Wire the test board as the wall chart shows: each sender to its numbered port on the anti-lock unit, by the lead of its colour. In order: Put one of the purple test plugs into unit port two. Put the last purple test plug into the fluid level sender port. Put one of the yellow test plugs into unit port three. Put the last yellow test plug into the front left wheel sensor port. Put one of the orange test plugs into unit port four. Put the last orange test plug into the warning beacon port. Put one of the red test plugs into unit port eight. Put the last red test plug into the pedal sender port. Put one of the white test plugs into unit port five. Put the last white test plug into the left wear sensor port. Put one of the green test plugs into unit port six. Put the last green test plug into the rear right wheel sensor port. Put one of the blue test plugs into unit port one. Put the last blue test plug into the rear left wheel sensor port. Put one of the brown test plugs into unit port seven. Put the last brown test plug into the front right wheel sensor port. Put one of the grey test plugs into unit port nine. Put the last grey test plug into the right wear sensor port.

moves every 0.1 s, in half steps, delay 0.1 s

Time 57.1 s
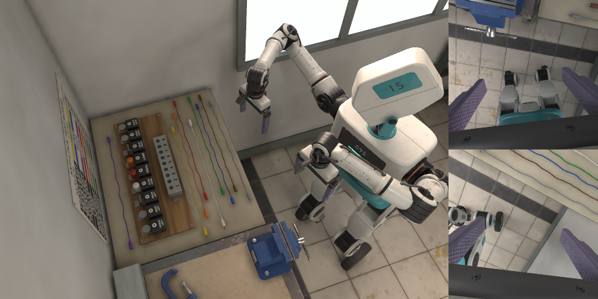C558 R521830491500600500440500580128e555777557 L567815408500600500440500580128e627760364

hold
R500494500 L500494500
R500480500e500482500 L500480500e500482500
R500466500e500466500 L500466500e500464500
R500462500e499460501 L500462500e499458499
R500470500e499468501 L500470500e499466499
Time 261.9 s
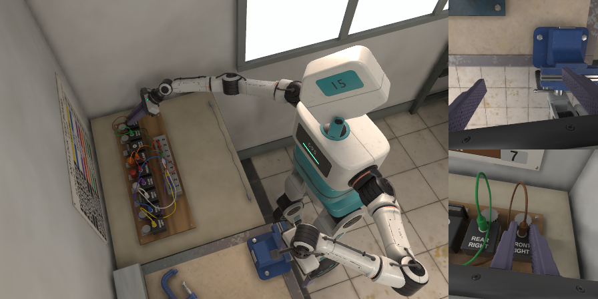C558 R376878530425562476470500595021e501825538 L547827341500600500456500590128e616778319

hold
R508480500
R518454505
R532426508497502494500
R542406506495506489500
R562408492490512481500
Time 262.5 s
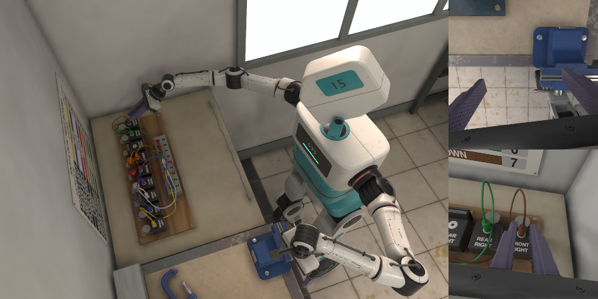C558 R381866531427564477471502596021e507819550 L547827341500600500456500590128e616778319

R584424472486518474500
R598456452485520470500
R604486438482522467500
R607506430482524464500
R606512428481524463500
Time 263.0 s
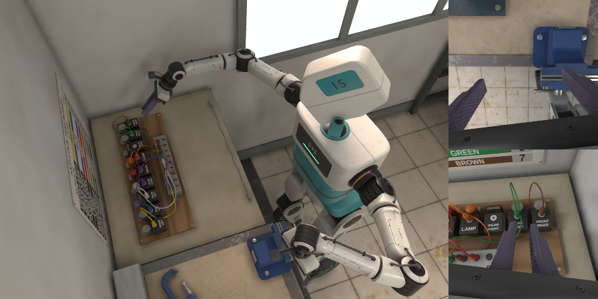C558 R406853521440578481492519598021e516809561 L547827341500600500456500590128e616778319

R606512428479524461500
R606512428479524461500
R603512428478526460500
R603512428478526460500
R603512428478526460500
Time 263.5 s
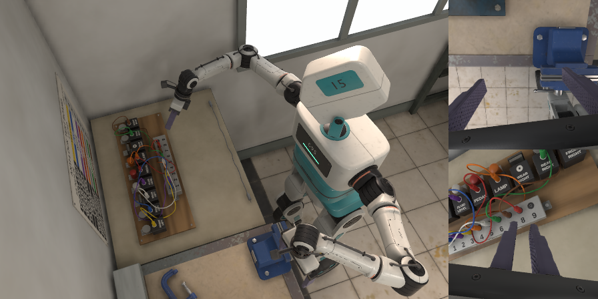C558 R435856502465591477525533591021e517808562 L547827341500600500456500590128e616778319

R604512429479526459500e496496499
R603510428479526459500
R603508428478526460500
R606512428478526460500
R604512429478526460500
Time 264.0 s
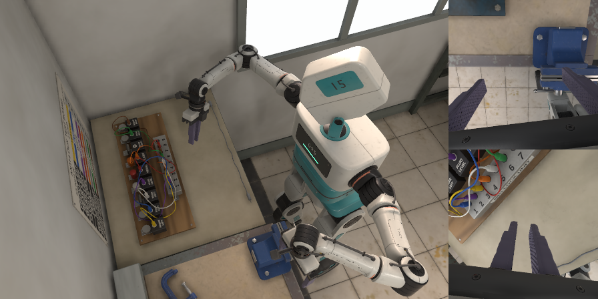C558 R463859483491593465559533574021e518808563 L547827341500600500456500590128e616779319

R603510428478526460500
R604510427479526461500
R607510427479526464500
R607512427479524464500
R604518427479522464500
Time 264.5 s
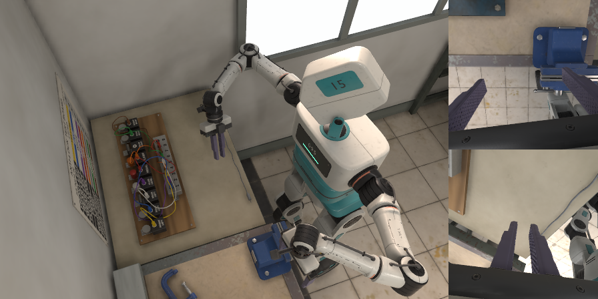C558 R492862464511585449584519550021e520808565 L547827341500600500456500590128e616779319

R600528428481522466500
R579544438483520471500
R553560448486516477500
R529562464490510484500
R512554478494506491500
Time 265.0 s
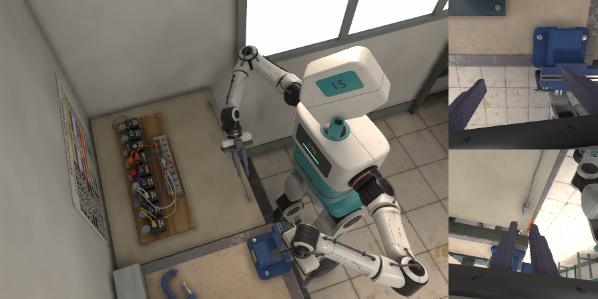C558 R513874448522573435595501532021e519815563 L547827341500600500456500590128e616779319

R504532490
R500512497
hold
hold
R505512482
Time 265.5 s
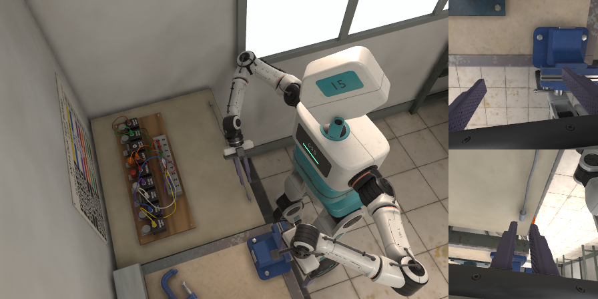C558 R514880446522571433595500531021e518817562 L547827341500600500456500590128e616779319

R509524463
R509532458
R509534461
R507532473499502501500
R504528485
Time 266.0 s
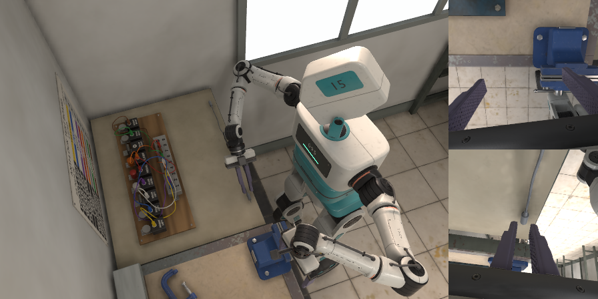C558 R516887436522571433595500531021e514828554 L547827341500600500455500590128e616779319

R502524493
R500518497
R500510500
hold
hold
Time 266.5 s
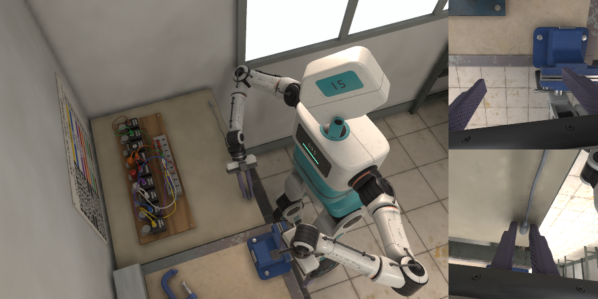C558 R516892435521571432595500530021e514830553 L547827341500600500456500590128e616779319

R499502501500500500479
hold
hold
hold
hold
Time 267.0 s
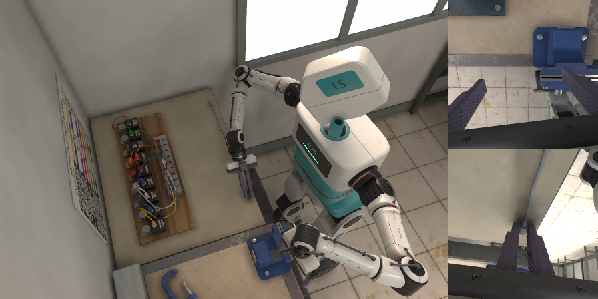C558 R516892435522570432595500530013e515830553 L547827341500600500456500590128e616779319

hold
R499486501
R497460506501498501500
R496428510504494507500
R494404514511488514500
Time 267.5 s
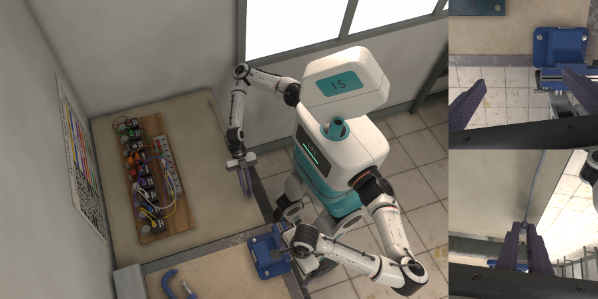C558 R516883436521572434595502532013e514826555 L547827341500600500456500590128e616779319

R481396524515482521500
R461398538518480527500e478452491
R437418550521476530500e479456493
R413448559524474533500
R400470564524474533500
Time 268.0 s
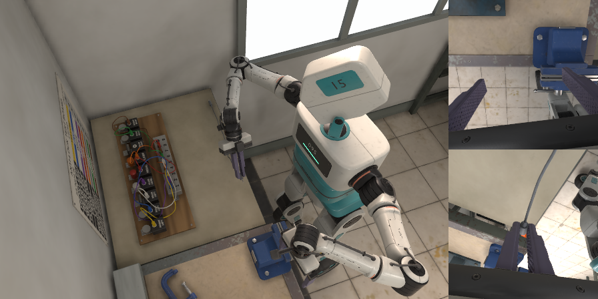C558 R502860448511586451584519552013e509815553 L547827341500600500456500590128e616778319

R397480566523474536500
R396482568525472537500
R394484566526472539500
R396486565526472539500
R397486566528472540500
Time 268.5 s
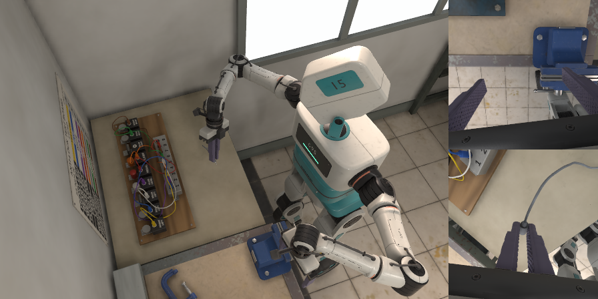C558 R474855466490595472558529576013e507812552 L547827341500600500456500590128e616778319

R397486566528474540500
R396486568526474539500
R396486568526472539500
R396486568526472539500
R394484569526472539500
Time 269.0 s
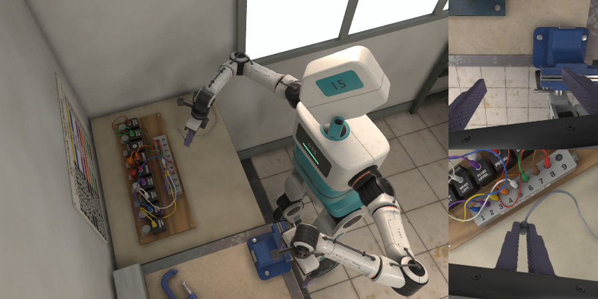C558 R446851484461591488526524594013e509810555 L547827341500600500456500590128e616778319

R393486568525474537500e521486524
R391492569522476537500
R391500569521476536500
R410532559521476533500
R437576541519478529500
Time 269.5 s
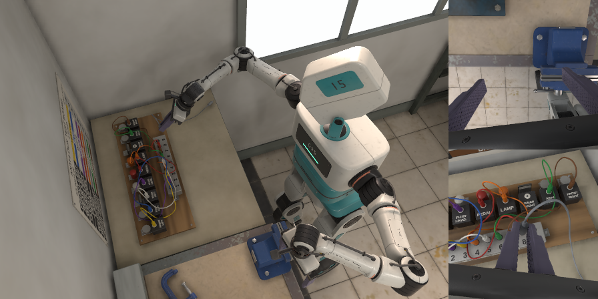C558 R418852502436576493498507600013e514808560 L547827341500600500456500590128e616779319

R466594522515484521500
R489588508
R500572500
R501556499
R501536501
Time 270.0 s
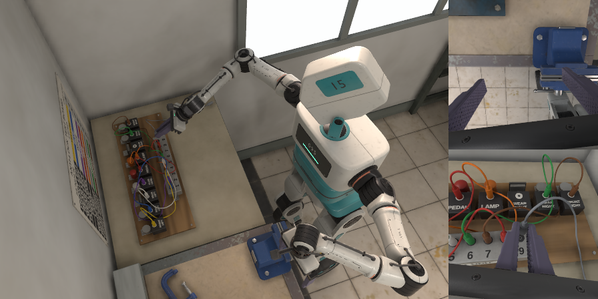C558 R414872505429570494491500600013e515812560 L547827341500600500456500590128e616779319

R501516499
R501504499
hold
hold
R499502499499498501500
R497506497500498503500
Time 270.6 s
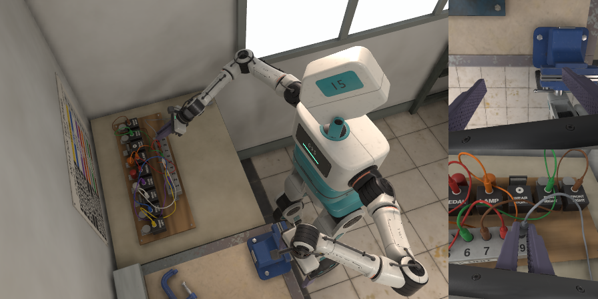C558 R414874504429570493490501600013e515813560 L547827341500600500456500590128e616779319

R499510499
R499512499
R500516500
R500520500
R503528500501500496500
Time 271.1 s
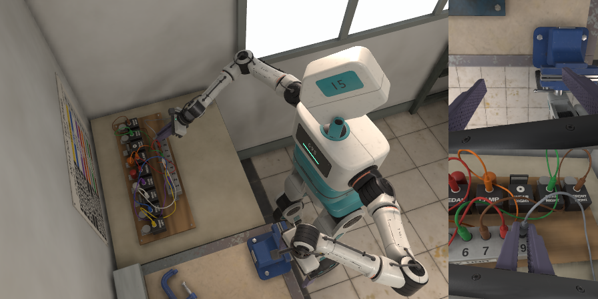C558 R413877504428569493490500600013e515814560 L547827341500600500456500590128e616779319

R504536501502500493500
R506538500503500492500
R508544500502500490500
R508536500502500490500
R508534500
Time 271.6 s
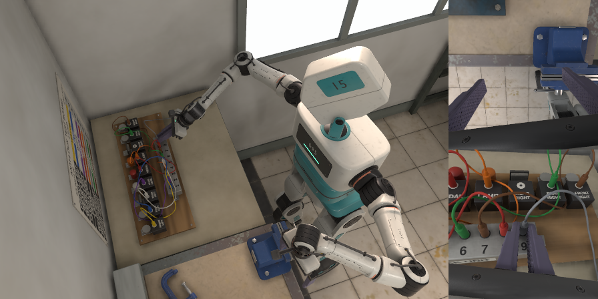C558 R413879504428569493490499600013e514815559 L547827341500600500456500590128e616779319

R506516500500500494500
R503498500497500497500
R503494500
R501494499
R501494499500500500500
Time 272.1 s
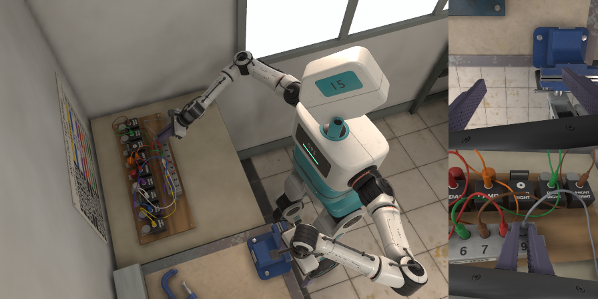C558 R413879504429570493490500600013e515815559 L547827341500600500456500590128e616779319

hold
hold
R500498500
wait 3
R500498500500500500510
R500498500500500500508
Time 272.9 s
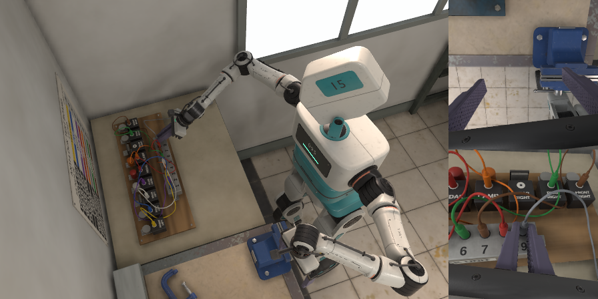C558 R413879504429570493490500600013e515815559 L547827341500600500456500590128e616779319

hold
hold
R503500500
R510482502
R518456502
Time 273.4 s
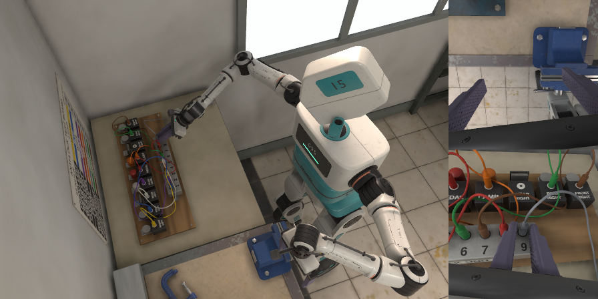C558 R413878504429570493490500600021e515814560 L547827341500600500456500590128e616779319

R527430505506494497500
R535416505513486490500
R544418511523476483500
R553432518533468476500
R562454526537464472500
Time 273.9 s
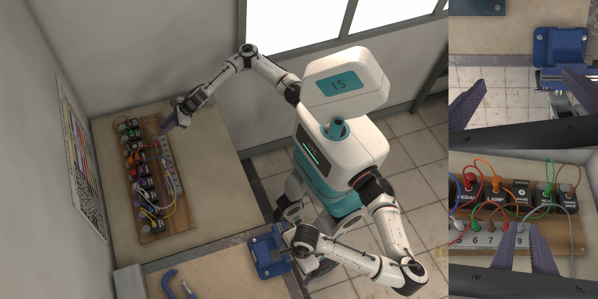C558 R423859506436576493477489597021e519806564 L547827341500600500456500590128e616779319

R569476534537462472500
R569496539537462472500
R567510538539462471500
R564516538540462470500
R563516539539462471500
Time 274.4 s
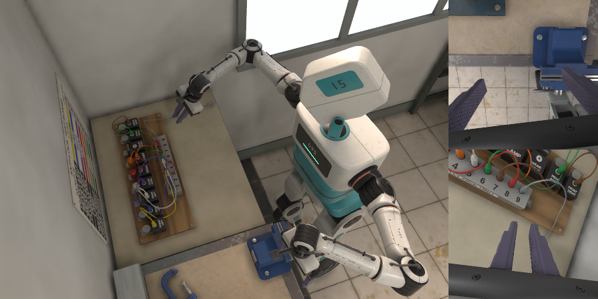C558 R441855516458591504440469574021e521804566 L547827341500600500456500590128e616779319

R563518539539462471500
R563518539540462472500
R563518536540462472500
R564516538539464471500
R567518538539464471500
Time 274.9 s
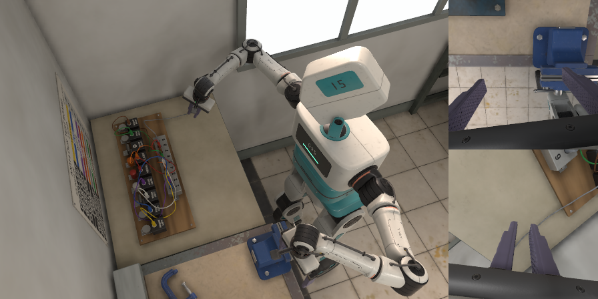C558 R458859526477593527411468534021e521804566 L547827341500600500456500590128e616779319

R566518539537464472500
R566524542537464472500
R564530543537464472500
R552540542533468476500
R533548537527474479500
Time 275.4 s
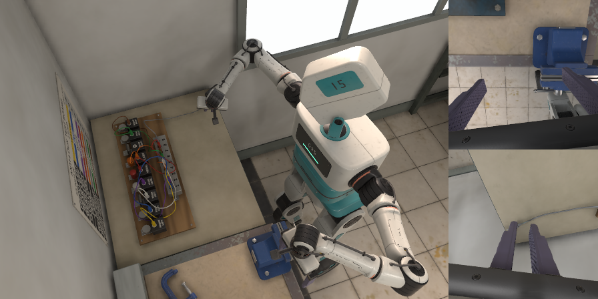C558 R476866537486584552401488492021e524804567 L547827341500600500456500590128e616779319

R515550530520482486500
R504544521511488492500
R500528511504494496500
hold
hold
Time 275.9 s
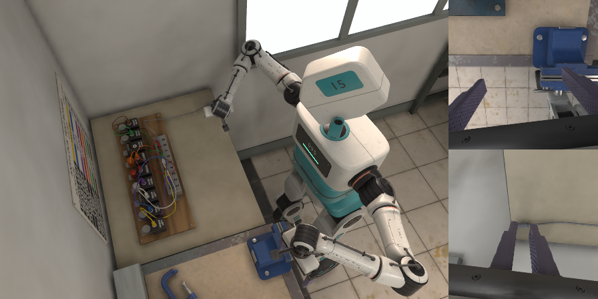C558 R479876544486578561402500478021e523806567 L547827341500600500456500590128e616779319

hold
R500500500
R499502501500502500508
R493504510500510500500
R486508522500520500500
R478512532500534500500
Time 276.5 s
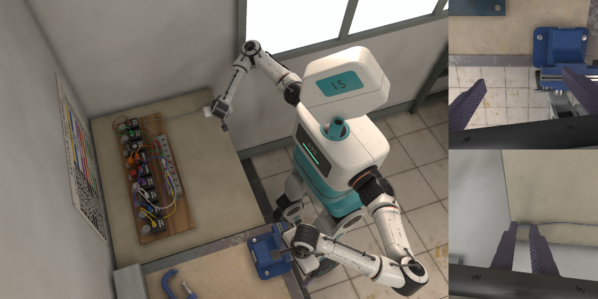C558 R478877545489578562401499484026e522807566 L547827341500600500456500590128e616779319

R474516536500546500500
R471516542500554500500
R470518546500558500500e471516476
R477520548500556500500
R488522548500554500500
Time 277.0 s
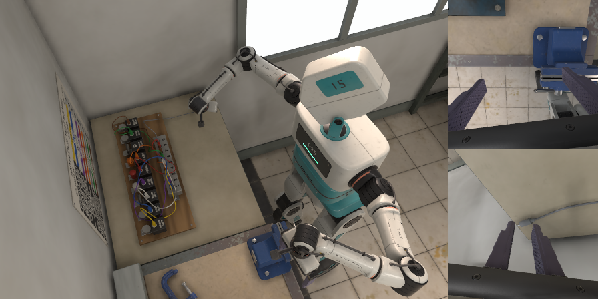C558 R471882556520578559405500531029e515812560 L547827341500600500456500590128e616779319

R501524544501544501500
R511524537501530501500
R515526527501514501500
R512528519501504501500
R507526510
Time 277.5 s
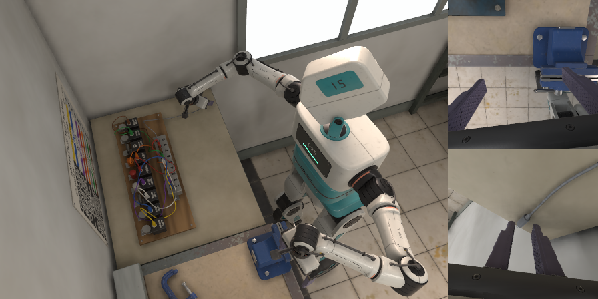C558 R472888566537578551419500558029e514815559 L547827341500600500456500590128e616779319

R501522504
R500514500
hold
R500502500
hold
